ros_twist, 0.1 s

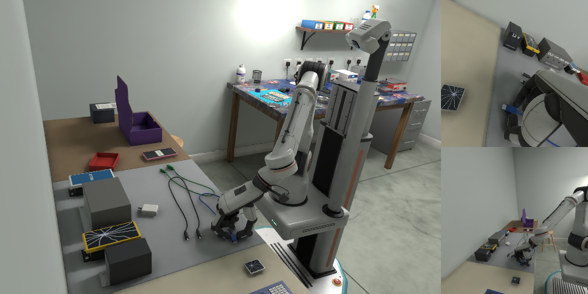R 455 262 -2, 0 7 -100, 96 -29 -2, 6, tips 24 47 155, 25 86 156, 9 62 105, -14 57 94, -30 55 85. Base. Camera 868 1002 727, -38 -82 -44, -92 38 8

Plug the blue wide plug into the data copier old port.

twist: {linear: {x: 0.001, y: 0.004, z: 0.001}, angular: {x: 0.00, y: -0.01, z: 0.09}}
gripper: {position: 0.000}
thumb: {thumb_x: 0.000, thumb_y: 0.023, thumb_z: -0.004}
index: {index_x: 0.000, index_y: -0.030, index_z: 0.000}
middle: {middle_x: 0.000, middle_y: 0.000, middle_z: 0.000}
ring: {ring_x: 0.000, ring_y: 0.000, ring_z: 0.000}
little: {little_x: 0.000, little_y: 0.000, little_z: 0.000}
cmd_vel: {linear: {x: 0.000, y: 0.000}, angular: {z: 0.00}}
